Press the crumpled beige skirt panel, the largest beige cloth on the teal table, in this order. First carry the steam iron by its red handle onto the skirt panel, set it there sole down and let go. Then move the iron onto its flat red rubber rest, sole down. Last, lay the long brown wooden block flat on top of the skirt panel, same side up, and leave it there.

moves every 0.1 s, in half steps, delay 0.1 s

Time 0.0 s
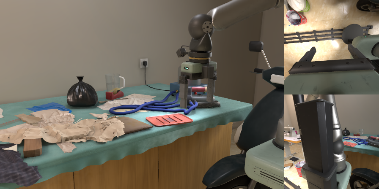C513 R542552453500600500581500559110e625467477

hold
R502502510
R504502526502496501500
R508504550501494503500
R513508574502492505496
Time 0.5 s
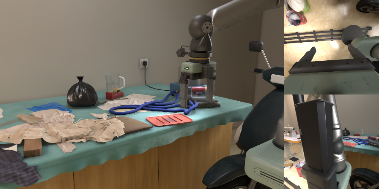C513 R543553459499600500579500561110e628466478

R516510591504490506500
R517510600504488506500
R517510604504486506500
R517510604504486506496
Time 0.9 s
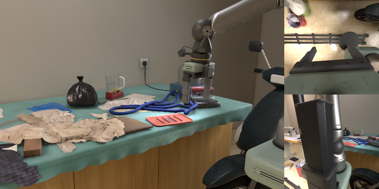C513 R547555480494600502573503568106e635465482

R518510602504488506500
R517510604505488504500
R517510604505488504500
R515510603504488506496
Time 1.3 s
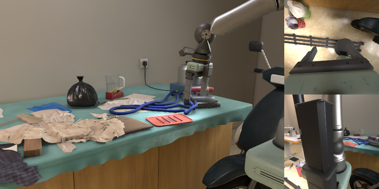C513 R550557503489599504566504575102e639465485

R518510602504488506500
R518512602504488506500
R517512604504488506500
R517510604504488506496
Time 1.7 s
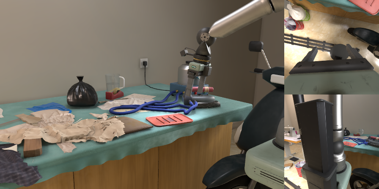C513 R554560526484599505558505581098e638465487

R518510602504488506500
R516510601504488506500
R515510603506488507500
R517510604506488507497
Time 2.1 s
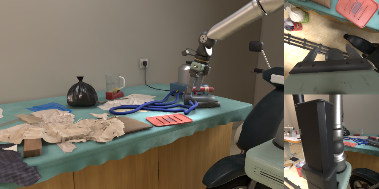C513 R558562549479598506550506586094e631466490

R518510602504486506500
R516510601504486506500
R516510601504488506500e447518540
R518510602504488506496
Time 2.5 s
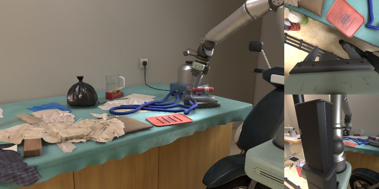C513 R562564572474596506541506591091e620469498

R517512604505488504500
R519512605506488507500
R516510601506486507500
R516510601504488506496
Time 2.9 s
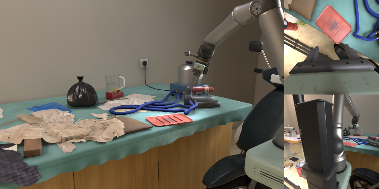C513 R566566595469595506532504595087e612475512

R516512601504488506500
R518510602504488506500
R518510602504488506500
R518510602504488506496
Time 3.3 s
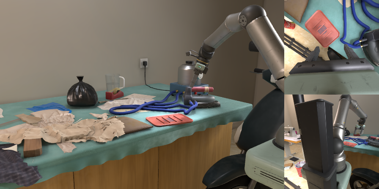C513 R570569617464593505522503597083e609485531

R518510602506488507500
R518510602506488507500
R515510599504488506500e511578584
R514510592504490506500e514584581
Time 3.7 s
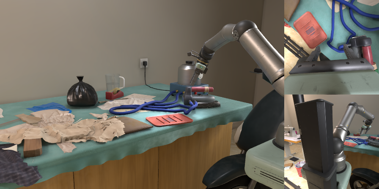C513 R573571640460591504513501599079e611501550

R510508575504492506500e521574566
R509504554502494505497e520560548
R504502530501496503497
hold
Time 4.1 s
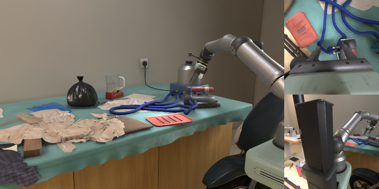C513 R575572652457590503508501600076e614515561

hold
R500498500
hold
hold
hold
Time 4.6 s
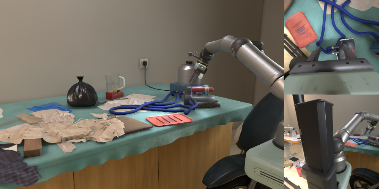C513 R575572652457590503508500600076e615515561

B500495500
B500482500
B500466500
B500455500
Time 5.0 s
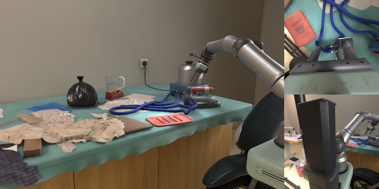C513 R581572657457590503508500600076e621515566

B500452500
B500459500
B500473500
B500490500
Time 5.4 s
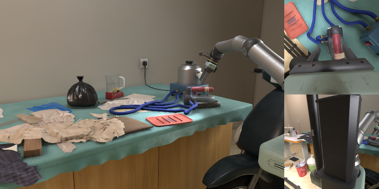C513 R596572667456590503508500600076e635515576

hold
hold
hold
hold
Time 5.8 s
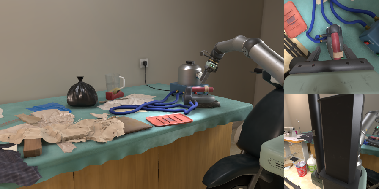C513 R596572667457590503508500600076e635515576

hold
R498514505500498500500
R494532513500496500500
R488552521500492500500
R484560521500490500500
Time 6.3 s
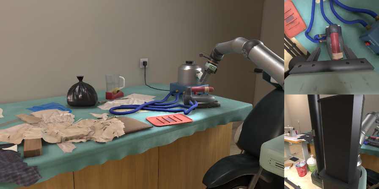C513 R595577669457590502505500600076e635522580

R482558516
R482550507
R481540503
R484534502
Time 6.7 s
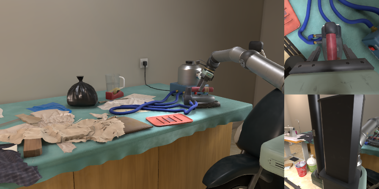C513 R591589672457590500502501600076e634531583

R489518500
hold
hold
R502498501500500500460
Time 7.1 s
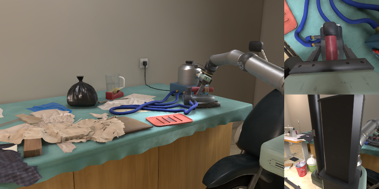C513 R589593672457590500502501600076e634533584

R500500500500500500460
R500500500500500500460
R500500500500500500464
hold
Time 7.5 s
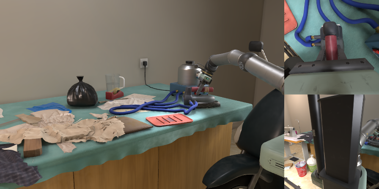C513 R589593672457590500502501600035e634533584

hold
R500482500
R499462502
R496424500
R493394497
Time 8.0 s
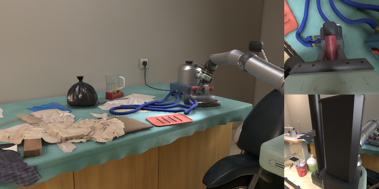C513 R589587672457590500502501600035e634533584

R491394491502510501500
R489426491502522501500
R485454489502530501500
R485470493500534500500
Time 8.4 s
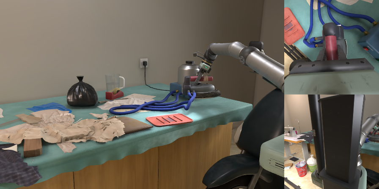C513 R585573671457590507517501599034e632522579

R487476494500536500500e468456464
R487476494503536499500e463458460
R484476491503536499500e469460462
R484478491503536499500e473466468
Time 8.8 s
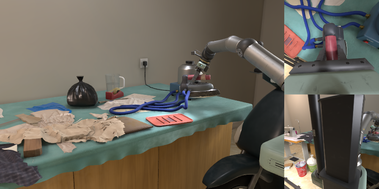C513 R582571670461590518544501590035e625513571

R484480491501536498500
R483480490500536500500
R483480488502536501500
R483480488503536499500
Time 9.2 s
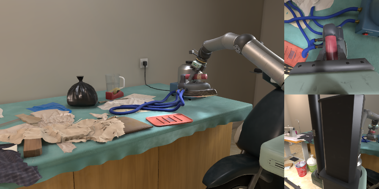C513 R577570668467590529567501574034e619509564

R483482488501536498500
R483482490501536498500
R483482488501536498500
R484482486501536498500
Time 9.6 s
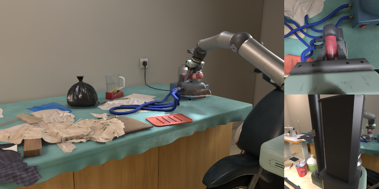C513 R573568666477590537585500552035e611508558

R483482488501536498500
R483482488501536498500
R483482488500536500500
R484482486500536500500
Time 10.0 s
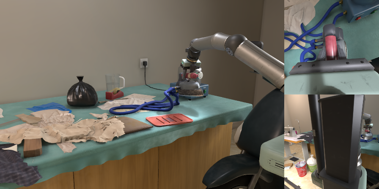C513 R569567664488590542597500526035e605511554

R484482486501536498500
R482482486501534498500
R484484486501534498500
R486484487501532498500
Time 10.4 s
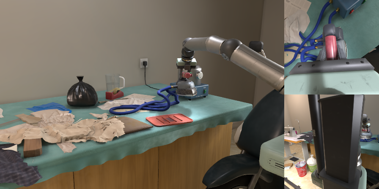C513 R565566662501590544600500498035e600517553

R490486489500522500500
R495486491500514500500
R501486494
hold
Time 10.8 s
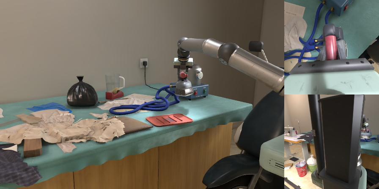C513 R563565661506590544599500486035e598520554

R501488494498500499500
hold
hold
hold
hold
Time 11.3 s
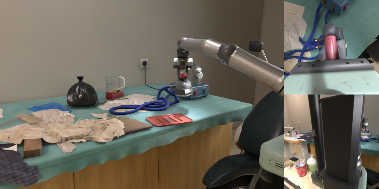C513 R563565661507590543599500486034e599520554

R502484495
hold
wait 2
B500501500
B500504500
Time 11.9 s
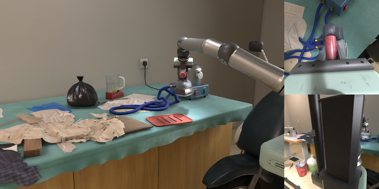C513 R563565661507590543599500486034e598520554

B500509500
B500516500
B500523500
B500530500
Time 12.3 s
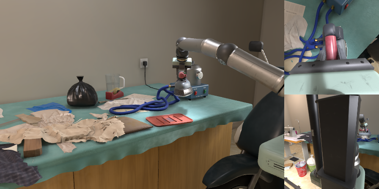C513 R560565658507590543599500485035e593520550

B500536500
B500541500
B500546500
B500551500
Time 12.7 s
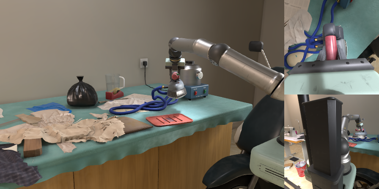C513 R546565648507590543599500485034e579520539

B500556500
B500560499
B500563499
B500566500
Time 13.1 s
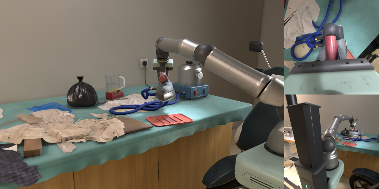C513 R526565633507590543599500485034e558520524

B500569500
B500570500
B500570500
B499571500
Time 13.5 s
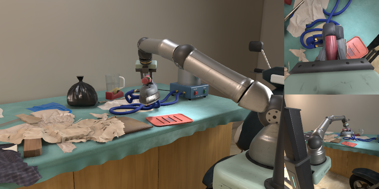C513 R501565615507590543599500485034e533520506

B499571499
B500570499
R502486496 B500568500
B500566500
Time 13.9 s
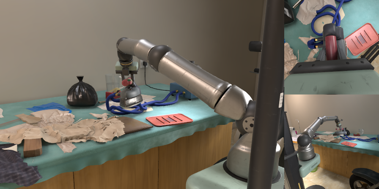C513 R476565596507590543599500485035e508520487

B500564500
B500560500
B500556500
B500552499
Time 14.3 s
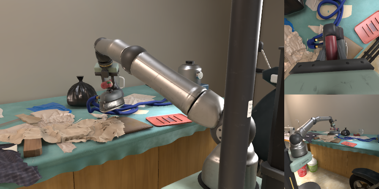C513 R454565580507590543599500485035e486520471

B500547499
B499542500
B499536500
B500530500
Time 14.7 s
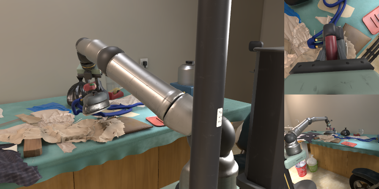C513 R438565568507590543599500485035e471520460

B500523500
B500517500
B500511500
hold
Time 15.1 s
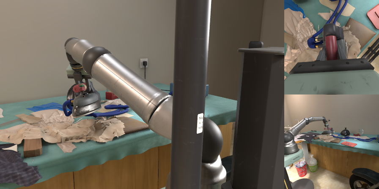C513 R430565562507590543599499485035e464520455

hold
R502486496
hold
hold
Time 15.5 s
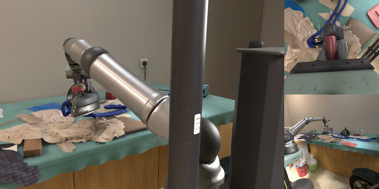C513 R430565562507590543599499485035e464520455

hold
hold
hold
R489500495
R476516494
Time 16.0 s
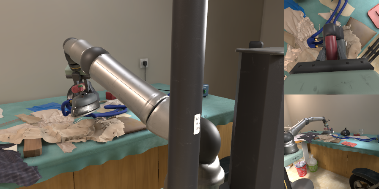C513 R429566562507590543599499485035e464521456

R459538495500500500500
R449550492500502500500
R457554488500506500500
R475546482500512500500
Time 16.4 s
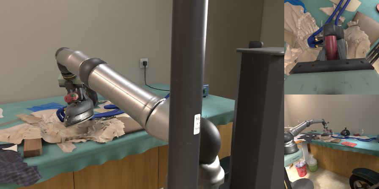C513 R419579561508590543598500482035e461532458

R495534478500516500500
R504532477498518499500
R509524480498514499500
R512514483498506499500
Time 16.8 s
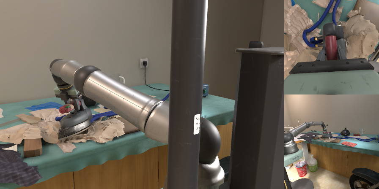C513 R419589558513590541595500470035e458535455

R514504482
R516506483
R510506487
hold
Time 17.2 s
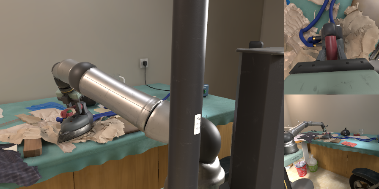C513 R422590556512590542595501469035e456531451

hold
hold
R503514497499500497540
R503514497500500496540
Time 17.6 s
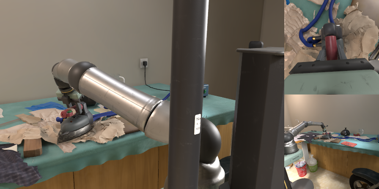C513 R422591555512590542595502469055e455531450

R501510498497500497522
hold
R503500499
R498490495501500498500
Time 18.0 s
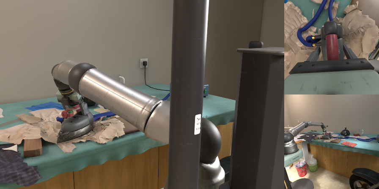C513 R422592555514590541595500469077e455532451

R498478490
R495460482
R493446477
R492440474e497472477
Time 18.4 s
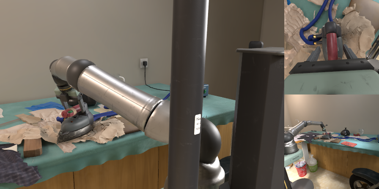C513 R421583552514590542595500469077e455527448

R494444475e496476479
R494456480
R495470487
R498486495
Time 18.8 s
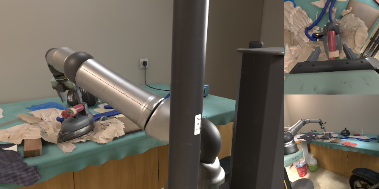C513 R419574547514590542595499469077e455523444

R498496499
hold
hold
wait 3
R499502502
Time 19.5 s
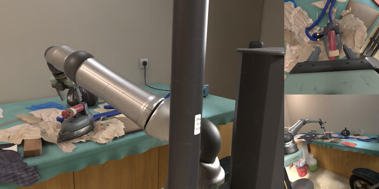C513 R419573547514590542595499469077e455523444

hold
hold
hold
R504514506
